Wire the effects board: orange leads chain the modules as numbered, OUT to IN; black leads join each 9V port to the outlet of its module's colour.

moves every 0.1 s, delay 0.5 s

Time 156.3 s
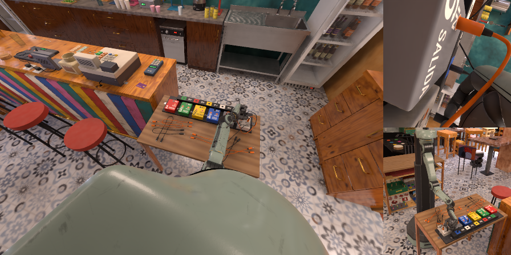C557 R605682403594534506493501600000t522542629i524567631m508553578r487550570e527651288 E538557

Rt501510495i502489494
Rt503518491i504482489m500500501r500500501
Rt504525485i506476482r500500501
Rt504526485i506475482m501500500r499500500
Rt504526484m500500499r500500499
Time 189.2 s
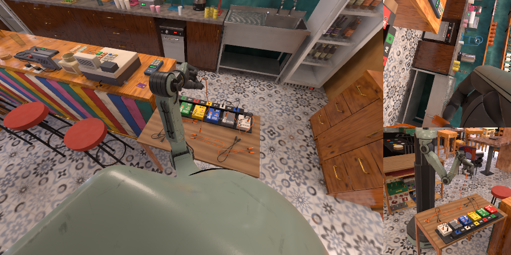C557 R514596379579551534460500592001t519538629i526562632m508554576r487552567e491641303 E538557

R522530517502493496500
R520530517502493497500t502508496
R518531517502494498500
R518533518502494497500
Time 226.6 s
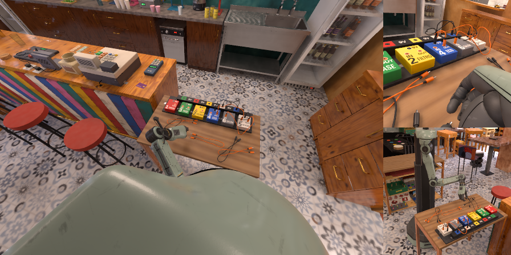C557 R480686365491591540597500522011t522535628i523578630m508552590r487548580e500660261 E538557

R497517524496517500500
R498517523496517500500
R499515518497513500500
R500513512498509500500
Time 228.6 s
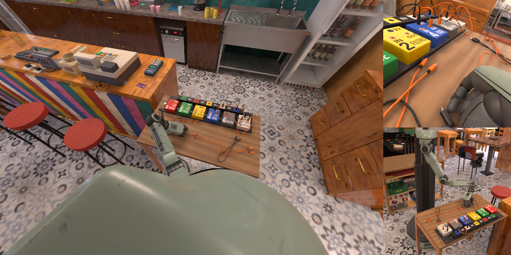C557 R480702380505595532599500484012t522535628i523578630m508552590r487548580e487649287 E538557

Rt500502499i500498498m500500497r500500497
Rt501507498i501495497m500499496r500500496
Rt501505498i501496498
Rt500504499i500496499m500500496r500500496
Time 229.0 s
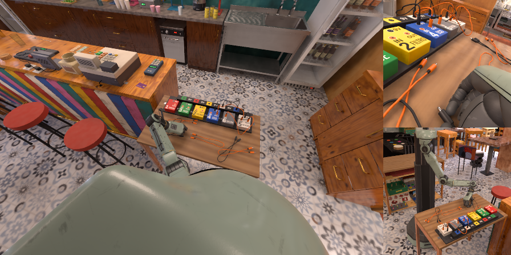C557 R480702380505595532599500484005t522538628i524572631m508552590r487548580e487649287 E538557

Rt500503499m500500496
Rm500500496r500500497
Rt500504499i500496499m500500496r500501497
Ri501496499m500500496r500501497
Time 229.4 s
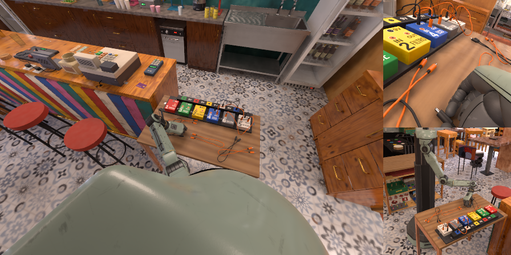C557 R480702380505595532599500484003t522539628i525569629m508552587r487548577e487649287 E538557

R500497500m500500496r500501497
R500494500t501505499i501496498m500501497r500501497
R498488499499498500500
R496483498499495500500i501495498m500502499r500501498
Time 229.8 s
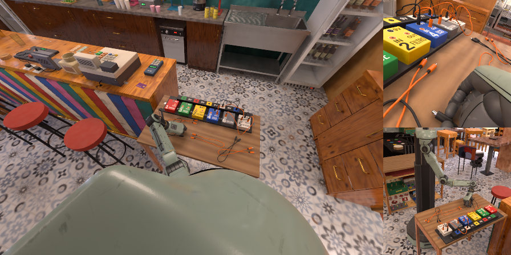C557 R480702380505595532599500484000t522541627i525567629m508552582r487548573e487649287 E538557

R492480496499489501500m500502499r500502499
R488479493497483500500t500502500i500497499m500501499
R484479491496478499500t501503499m500500501r500500501
R480480491495474499500t501504499i500496498
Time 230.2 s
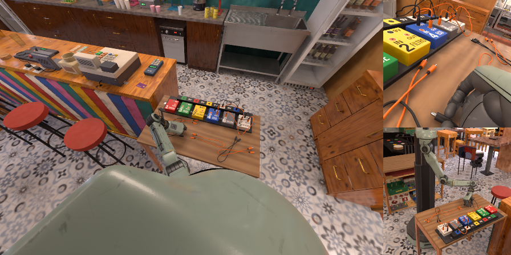C557 R480701380505595532599500484000t522541628i525567630m508552577r487550569e487649287 E538557

R479481492492473497500t501505498m500500501
R479481493490474494500t501506498i501495497m500500499r500500499
R479482495490475491500i501494496
R479483496490475489500i501494497
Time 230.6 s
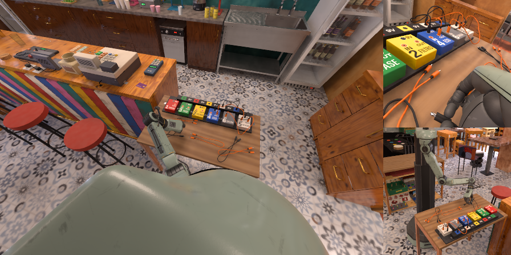C557 R476692378500595530600500500000t522542628i525567630m508554576r487552567e488651283 E538557

R480483496490475487500t500505498i501495498r500501500
R479483495491475486500t500504498i501496498
R479482495493475486500t500503498
R479482495494476485500m500500501r500499501
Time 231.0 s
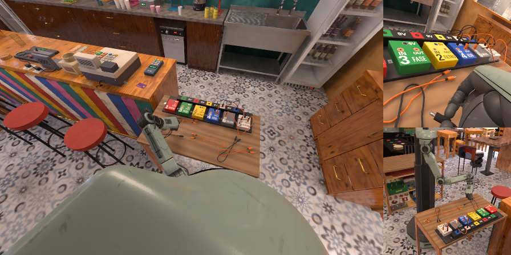C556 R467684374495598517592497539000t523542629i525567631m508554577r487551568e488653279 E538557

R480479495494477484500
R480474496494479484500t500503499i500497498
R480470498494482483500m500500501r500500501
R481467498494484481500m500500502
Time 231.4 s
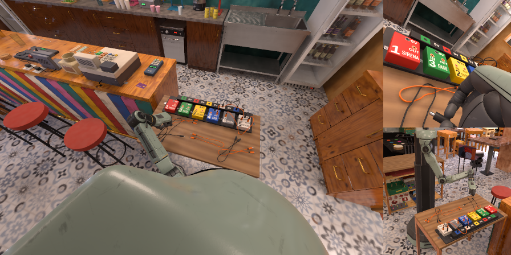C557 R458676372511599504569490572000t523542629i525567631m508554576r487552568e483651280 E538557

R482464499494486481500
R483462500495488481500
R487461502496489483500
R490461503497490485500
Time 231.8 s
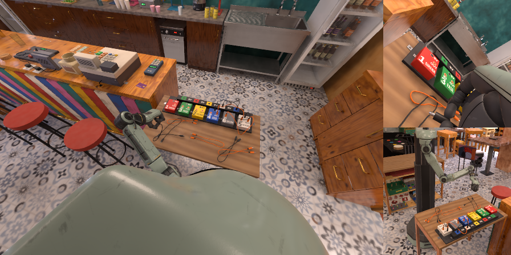C557 R450666369534594503536484592000t523541629i525567631m508554577r487551568e477649280 E538557

R494460504498492487500
R496460505498494488500
R498460506499495489500
R499460507499495490500
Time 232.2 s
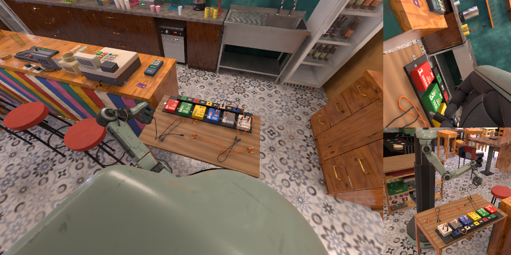C557 R443650369559581505511485598000t523541629i525567630m508554579r487551569e467643283 E538557

R500460507500496492500
R501459507500497494500
R503459507500498497500t500504498i501496498m500500499
R504459507t500505498i501495497m500500498r500500499
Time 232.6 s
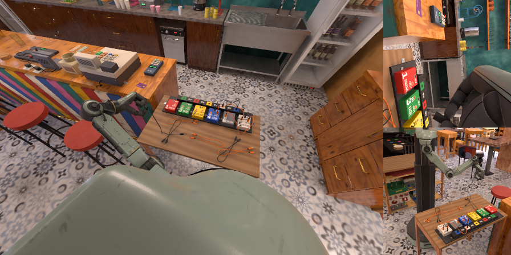C557 R441631371574567511495489599000t523541629i525567630m508554579r487551569e459637287 E538557

R504463507t500503499i501497498
R504468506m500499500
R503477504m500500501r500500501
R502485502
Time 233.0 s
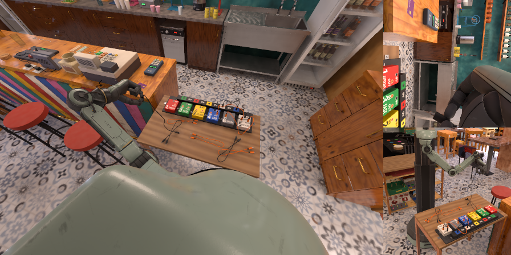C557 R441613374580557516488490599000t523541629i525567630m508554579r487551569e454630291 E538557

R501493501
hold
hold
hold
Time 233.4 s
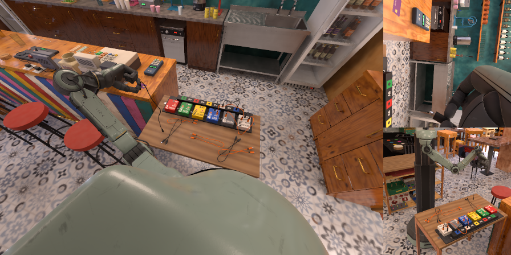C557 R442597377581557516487490599000t523541629i525567630m508553577r487551568e450622297 E538557

hold
hold
hold
hold
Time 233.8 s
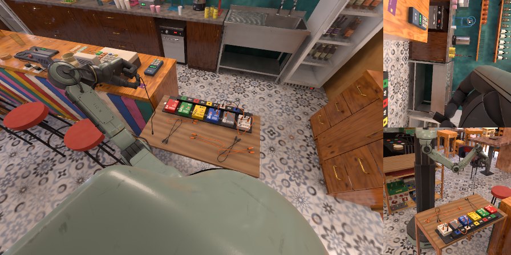C557 R443593378581557516487490599000t523541629i525567630m508554578r487551569e449619298 E538557

hold
hold
hold
hold
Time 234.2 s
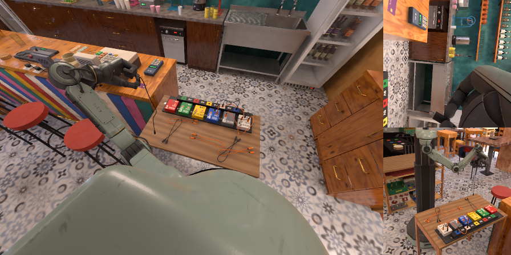C557 R443593378581557516487490599000t523541629i525567630m508554578r487551569e449619298 E538557

hold
hold
hold
hold
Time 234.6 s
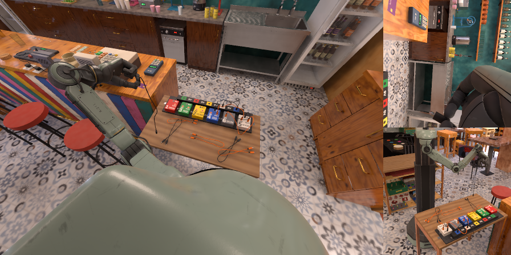C557 R443593378581557516487490599000t523541629i525567630m508554578r487551569e449619298 E538557

hold
hold
hold
hold
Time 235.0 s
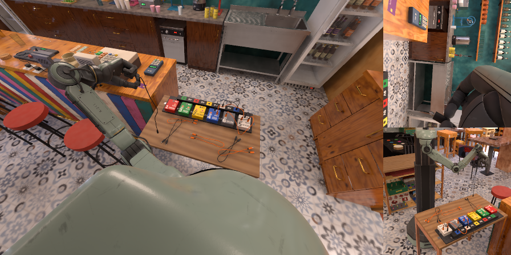C557 R443593378581557516487490599000t523541629i525567630m508554578r487551569e449619298 E538557

R506499501499500499500
R512498503498500498500
R522497507497500497500
R530497509495500496500
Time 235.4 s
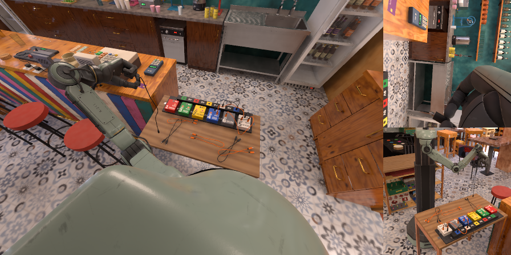C557 R443593378581557516487490599000t523541629i525567630m508554578r487551569e449619298 E538557

R534497510495500496500
R535498511496499496500
R536500511498497496500
R536501511500495496500
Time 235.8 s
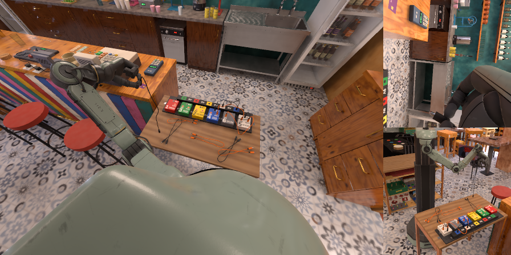C557 R445592379582556515487492599000t523541629i525567630m508554578r487551569e450620299 E538557

R536502511501493496500i500496498
R535505512501493496500i500497499
R533509512501492497500
R530513513500492498500i501497498m500500501
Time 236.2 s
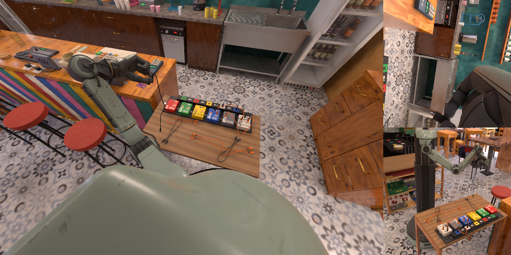C557 R459591383585552512486499599000t523541629i525567630m508554578r487551569e456621304 E538557

R527519514500491499500
R524523515500491499500
R522524517500491500500
R519524520501491500500
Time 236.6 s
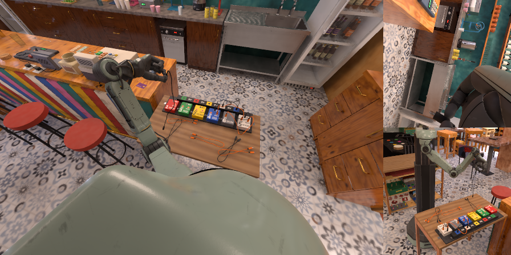C557 R475592389586547521477500597000t523541629i525567630m508554578r487551569e466628305 E538557

R517524523501492500500
R515524524500493500500t500504498i500496498m500500499
R514525524500493500500t500505498i500495498m500500498r500500499
R513526524501493500500i501494497
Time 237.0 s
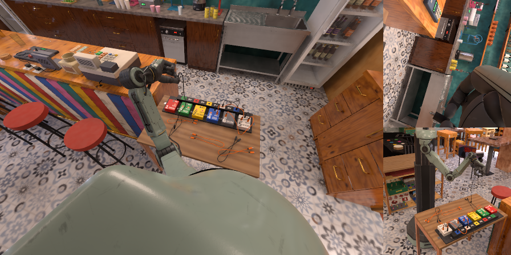C557 R487600396583545532464501593000t523541629i525567630m508554579r487551569e478636303 E538557

R513526524501494499500t500506497m500500498r500501498
R513527523501494498500t500507497i501493496
R512528522502494498500
R511529522502494498500t501508497i502492496
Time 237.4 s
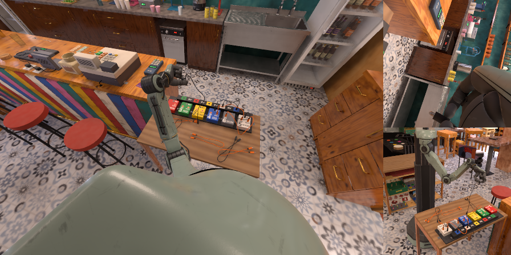C557 R495610406579545542453500588000t523541629i525567630m508554579r487551569e488641301 E538557

R511530523501495498500
R511529523502495498500
R511532523502496498500
R512537523501497498500
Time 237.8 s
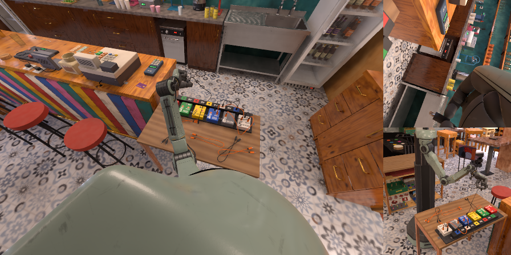C557 R501622417576543549445501584000t522541629i525566631m508554576r487552568e495644299 E538557

R511542524500498497500
R511547525500499497500
R510548524500499497500
R509546522500500498500
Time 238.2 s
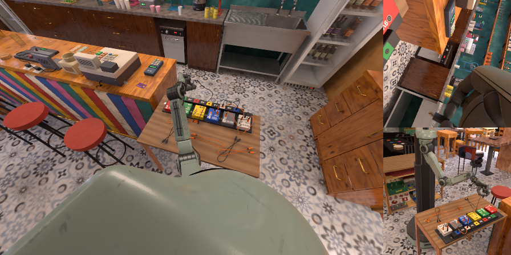C557 R505635428573540555439500580000t523542629i526566631m508554576r487552567e500646298 E538557

R507534516500500498500
R503521510
R500510505
Rt500507497i500493496
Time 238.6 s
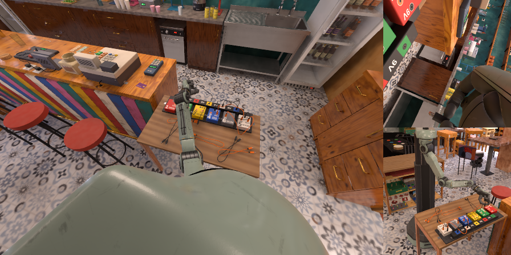C557 R511653438574537557438502578000t523542629i526566631m508554576r487552567e502645300 E538557

R500500500t500504498i500495497
Ri500496497m500500501r500499501
hold
R500501500m500500502r500499502
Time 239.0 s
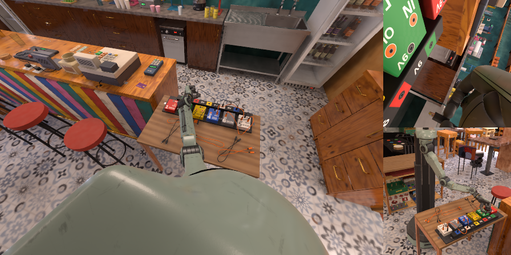C557 R514668446575534557438504579000t523542629i526566631m508554576r487552567e503641305 E538557

R499506500i501496498
R498511500
R498517501501500500500
R498521501
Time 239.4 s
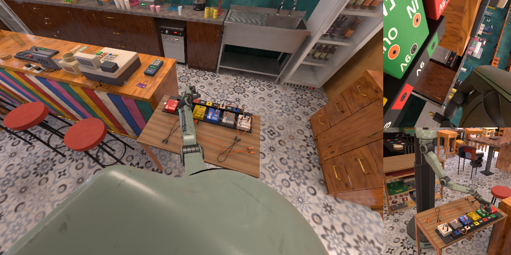C557 R514669446575534557438504578000t522541629i525566631m508554576r487552568e503641306 E538557

R499520500
R499516500
R499511500
R499508499
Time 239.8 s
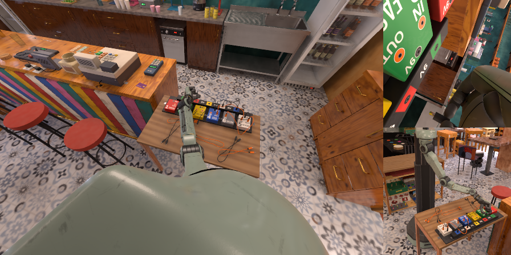C557 R514672446575534557438504578000t523542629i525567631m508554578r487551569e503640306 E538557

R499505499
R499503499
R499503499t501503499
Rt501504499i501495497
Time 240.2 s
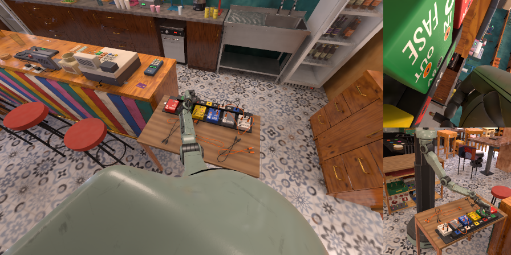C557 R513680446575534557438504578000t523542629i525567631m508554578r487551569e502639307 E538557

Rt501505498i501494496m500500499r500500499
Ri501493496
Rt502509496i502491495
Rt503517492i503484490m500500501r500500501
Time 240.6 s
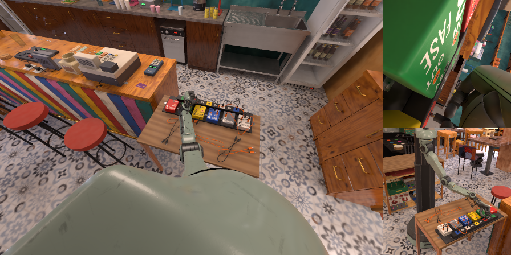C556 R513682446575534558438504578000t522542629i525567631m508554578r487551569e502639308 E538557

Rt504525486i505477484
Rt504526484i504476482m500500499r500501500
Ri505475482r500501499
R500502500t504527484r500501498
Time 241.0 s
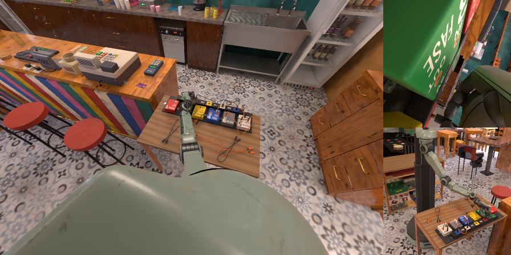C556 R512683446574534557438504578000t522542629i525567631m508554577r487551569e502639308 E538557

R500503500
R500505500
R501508499
R501511499
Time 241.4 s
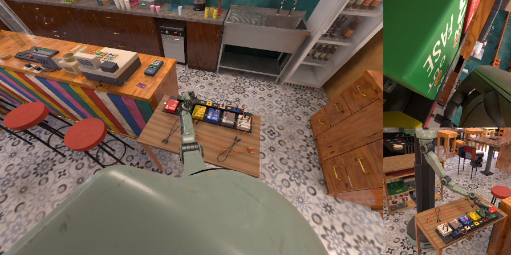C556 R512683446575534557438504578000t522542630i525566631m508554578r487551569e502639308 E538557

R501512499
R501512499
R501512499
hold
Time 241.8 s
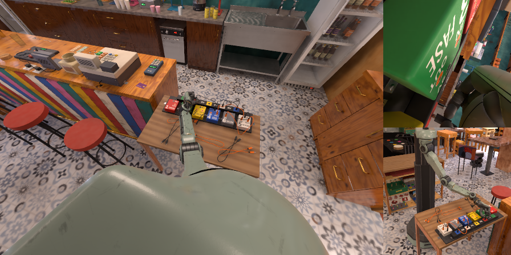C556 R513683446575534558438504578000t522542630i525566631m508554576r487552568e502639308 E538557

hold
R501507500t505519489i504480486
R501505500t502507497i502493496
R501503500t500499500i500501500
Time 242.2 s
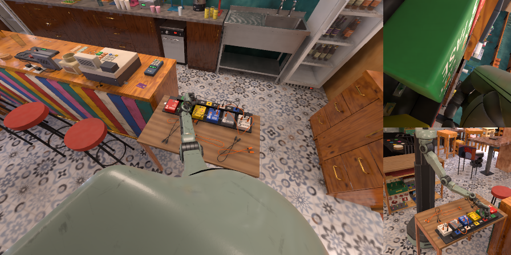C556 R513685447574534558438503578000t520543629i524567632m508554576r487552568e502638309 E538557

R501501500
Rt500499500i499501500
Rt500499500i499501500
Rt500497500i499504500
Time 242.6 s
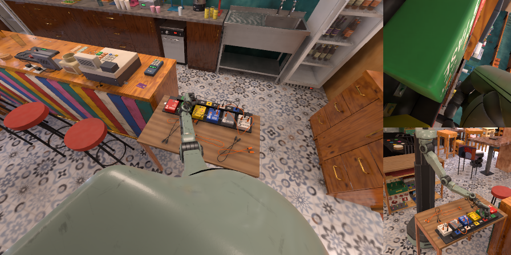C556 R513685447574534558438503578000t520543629i525567632m508554576r487552568e502638309 E538557

R501499500t501493500i499509500m500499504r500498503
Rt502490501i499512498m500500507r500497507
Rt502493500i499508499m500500507r500497508
Rt502497499m500500507r500499507
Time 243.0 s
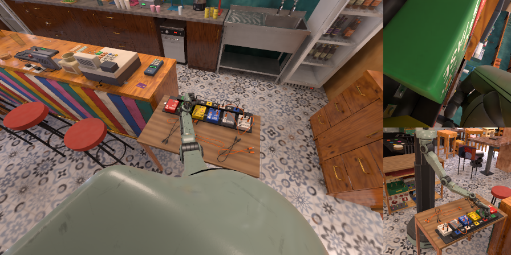C557 R513685446574534557438504578000t520542629i524568632m508554576r487552568e502639308 E538557

Rt501501499m500499506r500500505
Rt500502500i500498500m500499505r500500504
R498498498t500503500
R497496496t500506498i501493497m499500500r500500499
